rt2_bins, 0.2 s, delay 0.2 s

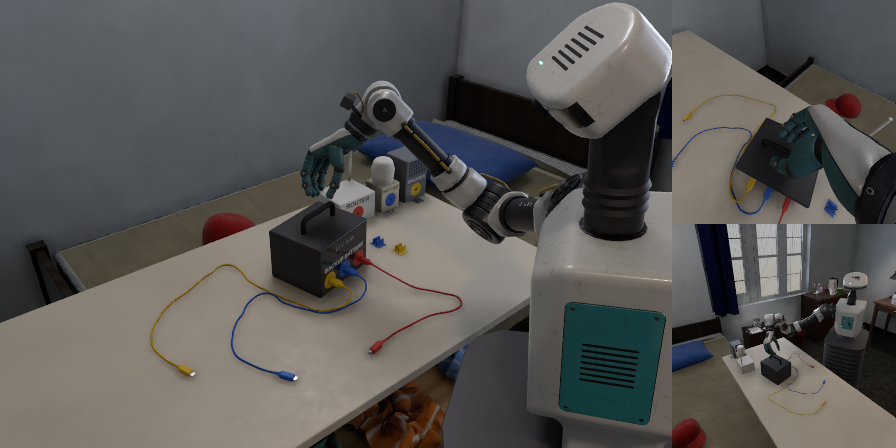R 549 -365 204, -5 52 -85, 98 -14 -14, 32, tips 15 23 125, 21 70 125, 4 70 125, -13 72 121, -27 72 109. Base. Camera 107 634 767, 33 -80 -51, -93 -37 -1

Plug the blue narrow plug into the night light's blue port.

0 129 128 128 128 128 128 171 128 128 128 128 128 128 128 128 128 128 128 128 128 128 128 128 128 128
